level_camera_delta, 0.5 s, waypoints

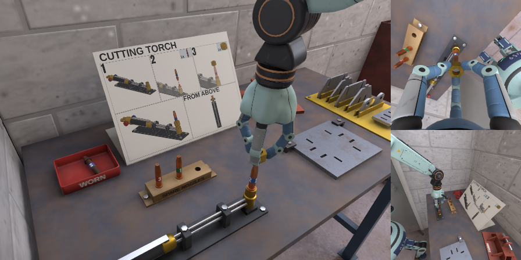R 129 328 391, 0 100 0, 59 0 -81, 22, tips 0 -19 146, 17 10 146, -16 9 146. Base. Camera 497, 1 58 82, 100 -2 0

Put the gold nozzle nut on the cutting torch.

R500511500500497501486t500507497i492494496m508496496 B500500500
